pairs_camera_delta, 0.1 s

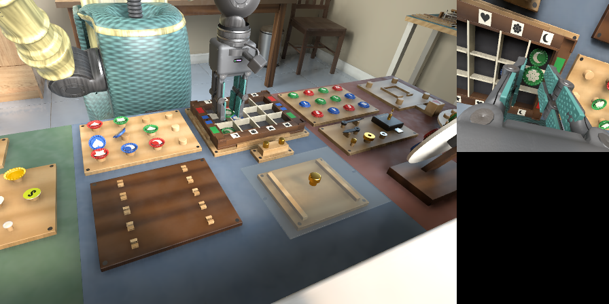R -2 -102 654, -7 79 61, -91 20 -37, 30. Camera 381, 7 -79 -61

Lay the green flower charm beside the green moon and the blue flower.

position x=+36 y=+9 z=+4 rotation rx=-0.2 ry=+0.2 rz=-0.4 grip=-6
